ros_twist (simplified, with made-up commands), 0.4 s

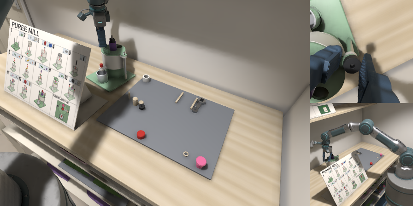R 697 330 159, 11 13 -99, 63 76 17, 30. Base. Camera 113 -322 546, 64 36 -68, 54 -84 6

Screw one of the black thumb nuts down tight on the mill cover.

twist: {linear: {x: -0.015, y: 0.006, z: 0.003}, angular: {x: -0.01, y: 0.00, z: 1.80}}
gripper: {position: 0.030}
cmd_vel: {linear: {x: 0.000, y: 0.000}, angular: {z: 0.000}}
